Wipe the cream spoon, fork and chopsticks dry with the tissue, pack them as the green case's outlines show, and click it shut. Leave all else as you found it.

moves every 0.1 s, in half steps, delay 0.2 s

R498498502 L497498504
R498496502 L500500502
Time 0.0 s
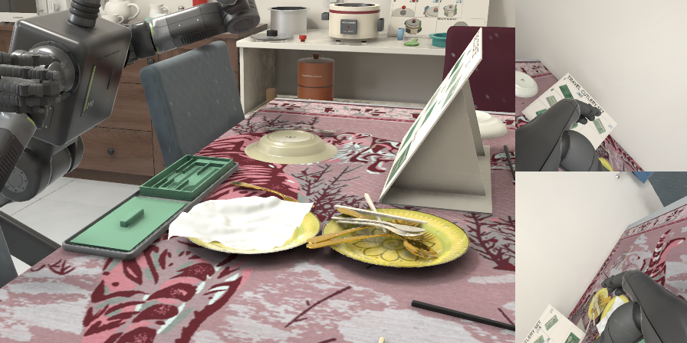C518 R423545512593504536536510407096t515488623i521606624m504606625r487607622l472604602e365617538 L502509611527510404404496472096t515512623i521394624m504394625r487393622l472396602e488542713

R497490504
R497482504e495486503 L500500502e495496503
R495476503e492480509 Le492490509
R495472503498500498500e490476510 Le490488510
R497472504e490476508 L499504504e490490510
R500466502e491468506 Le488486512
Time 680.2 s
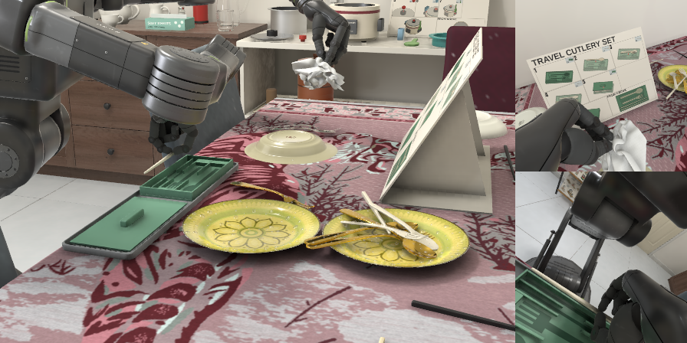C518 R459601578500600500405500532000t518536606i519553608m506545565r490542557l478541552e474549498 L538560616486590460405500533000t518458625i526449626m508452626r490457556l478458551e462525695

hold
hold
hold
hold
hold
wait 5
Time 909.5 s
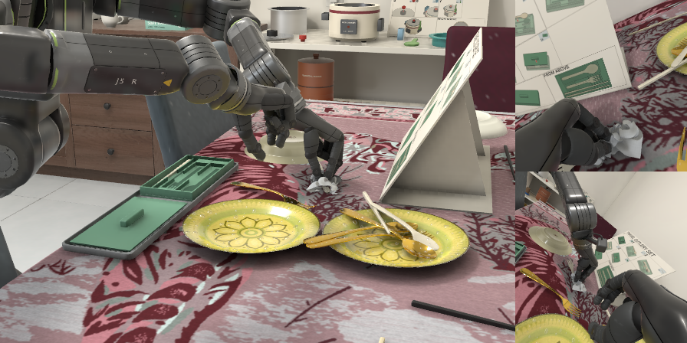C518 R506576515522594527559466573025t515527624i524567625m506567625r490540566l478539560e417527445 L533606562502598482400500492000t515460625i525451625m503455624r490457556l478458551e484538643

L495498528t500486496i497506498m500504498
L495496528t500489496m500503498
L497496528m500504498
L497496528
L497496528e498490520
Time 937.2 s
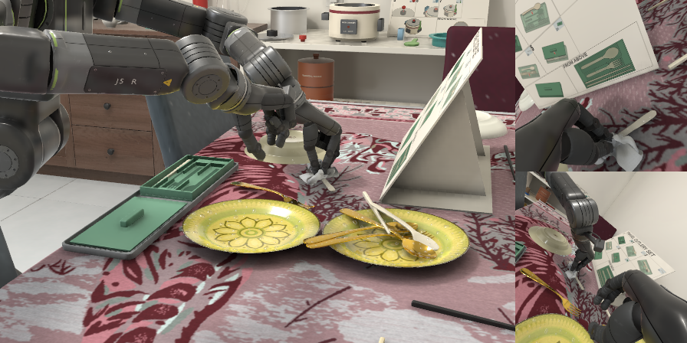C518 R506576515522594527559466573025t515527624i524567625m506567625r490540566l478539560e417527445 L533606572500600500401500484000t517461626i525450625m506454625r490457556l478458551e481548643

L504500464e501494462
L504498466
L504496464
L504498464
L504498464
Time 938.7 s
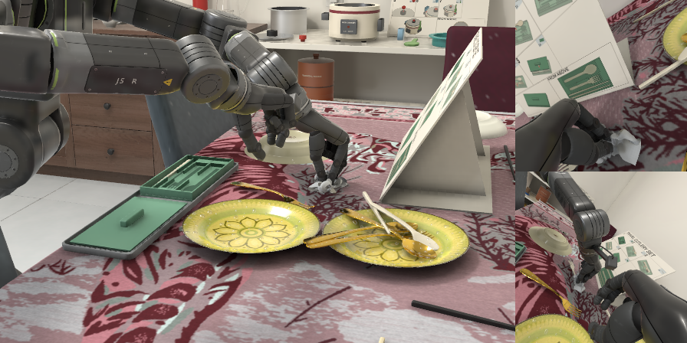C518 R506576515522594527559466573025t515527624i524567625m506567625r490540566l478539560e417527445 L534606562501600500401501484000t517461626i525450625m506454625r490457556l478458551e482547632

L493498539
L493496539
L493494539
L493494537
L493494537
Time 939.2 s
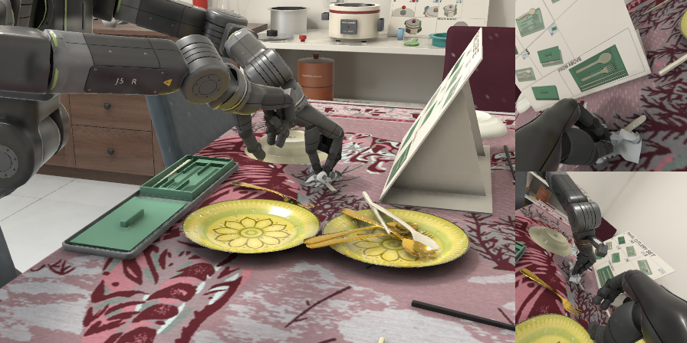C518 R506576515522594527559466573025t515527624i524567625m506567625r490540566l478539560e417527445 L533605572500600500401500484000t517461626i525450625m506454625r490457556l478458551e481547643

L493494537e498492536
L491496539e498490536
L491498539
L494496535
L496484524
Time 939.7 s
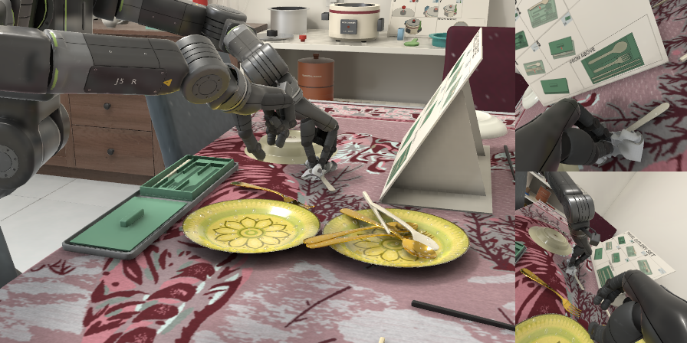C518 R506576515522594527559466573025t515527624i524567625m506567625r490540566l478539560e417527445 L531605581501600500401501484000t517461626i525450625m506454625r490457556l478458551e480546653

L496466511
L497442504
L500426502
L499412504e509454506
L499408508498502500500e508450510
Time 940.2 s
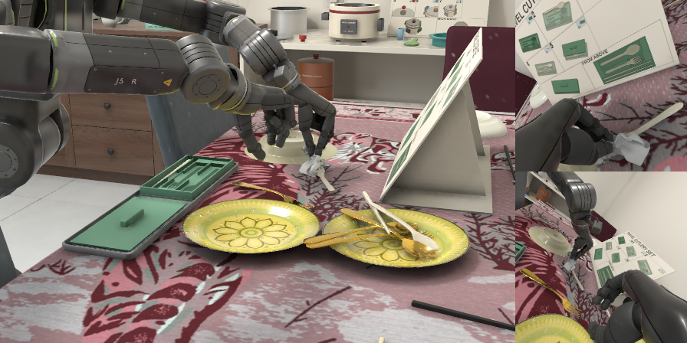C518 R506576515522594527559466573025t515527624i524567625m506567625r490540566l478539560e417527445 L531594584501600500401501484000t517461626i525450625m506454625r490457556l478458551e481542656

L503414519492508501500e498458532
L506428536487514502500
L511442553481522503500
L513454565475526504500
L514458572473528503500
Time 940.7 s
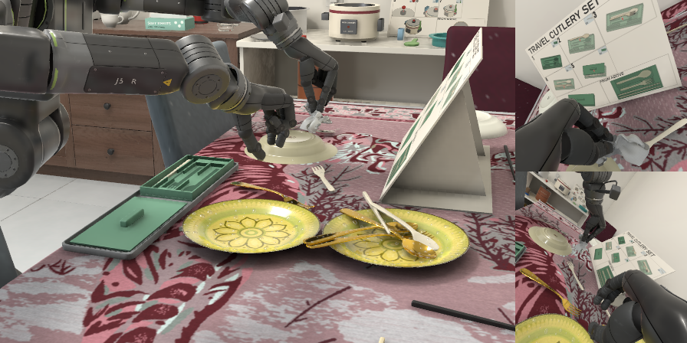C518 R506576515522594527559466573025t515527624i524567625m506567625r490540566l478539560e417527445 L532574590499600492400499494000t517461626i525450625m506454625r490457556l478458551e479532668

L514462572473528501500
L514462570473528501500
L514462570473528503500t499485495i497507498m499505498
L516462570473530503500t499486495m499504498
L514466568475528502500t499488496i498506498m500503498e467500539
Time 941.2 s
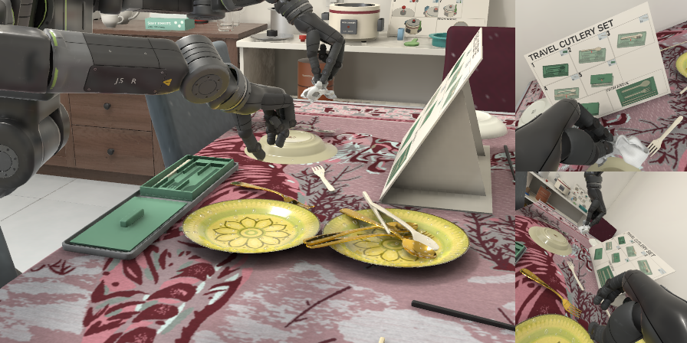C518 R506576515522594527559466573025t515527624i524567625m506567625r490540566l478539560e417527445 L536564607492595470402498520000t517461626i525450626m506454625r490457556l478458551e467533688

L509478542484516501500t499488496
L501490516t499487496m500504498
L498496502498502500500t499488496m499504498
L498498500
hold
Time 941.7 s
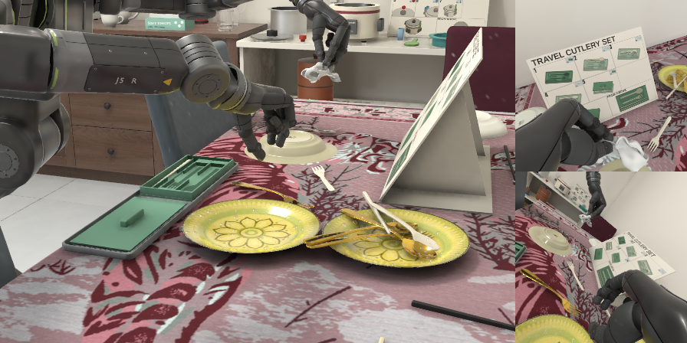C518 R506576515522594526559466573025t515527624i524567625m506567625r490540566l478539560e417527445 L538560616486590460406500533000t517461626i525450626m506454625r490457556l478458551e462533693

hold
hold
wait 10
L491522472511488498500
L484546444523476498500
L480558427527472497500t499487496
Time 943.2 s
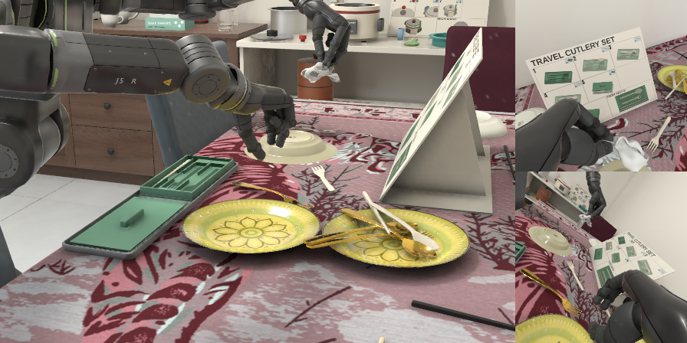C518 R506576515522594526559466573025t515527624i524567625m506567625r490540566l478539560e417527445 L538561614488591462405500530000t517461626i525450626m506454625r490457556l478458551e463533692

L482556428527472497500t499485495i497507497m500505498
L482558428527472497500t499483494i496508497m500505497
L482558430527470497500t499485495i497508497
L482558432527470497500t499487496i497507498m499504498
L483558434527472497500t499485495i497508497e545510398
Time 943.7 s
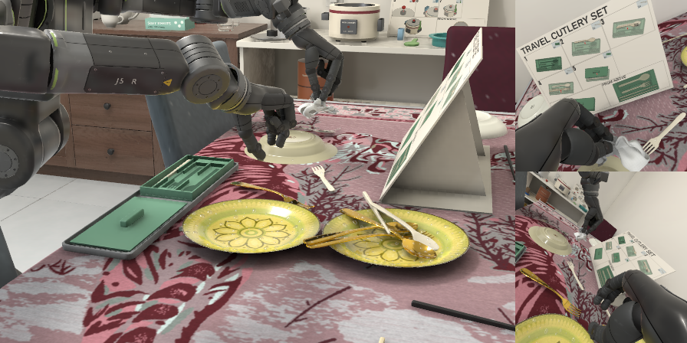C518 R506576515522594526559466573025t515527624i524567625m506567625r490540566l478539560e417527445 L534578596497598483400497504000t517461626i525450626m507454625r490457556l478458551e474536677

L487560447523478498500t499483494m499505497
L490560464517484497500t499485495
L493564481t499487496i498506498m500503499
L495562493
L498550502
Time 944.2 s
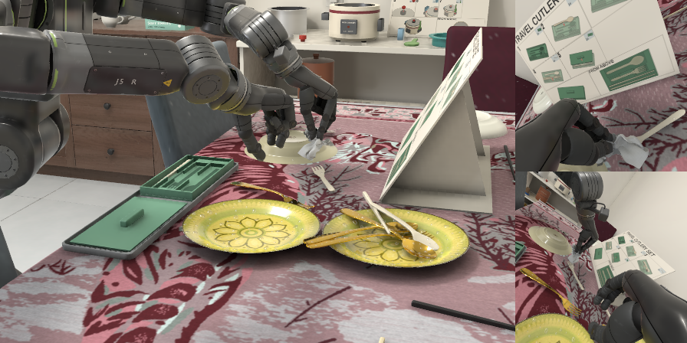C518 R506576515522594527559466573025t515527624i524567625m506567625r490540566l478539560e417527445 L531594584500600500401500487000t517461626i524450626m506454625r490457556l478458551e481542657

L497538504500500500500m500503498
L498528502
L498522500
L499514492e502502486
L501508482
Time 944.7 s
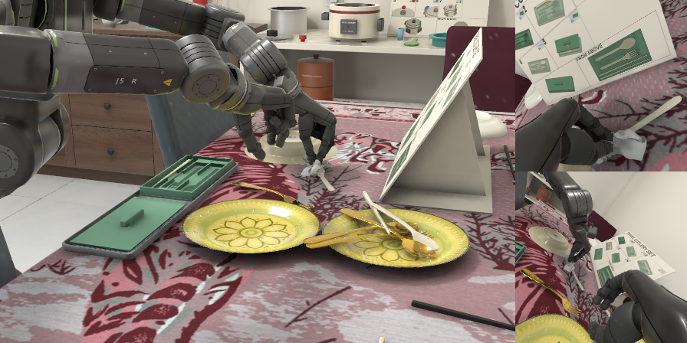C518 R506576515522594527559466573025t515527624i524567625m506567625r490540566l478539560e417527445 L531604584500600500401500486000t517461626i525450626m507454625r490457556l478458551e479547656

L503502474
L504500468
L504500466
L504502466
L504504468t499486495i497507497m499504498
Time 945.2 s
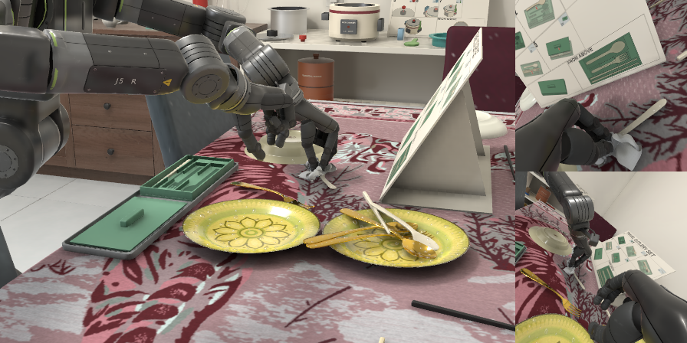C518 R506576515522594527559466573025t515527624i524567625m506567625r490540566l478539560e417527445 L532606577500600500401500487000t517461626i525450626m507454625r490457556l478458551e481548649

L502506468t499484494i497508497m499505497
L502506466t499482494i497509497m499506497
L502504466t499481493i497510496m499507497
L502502466t499479492i496511496m498507496e503496462
L502502466m498508496
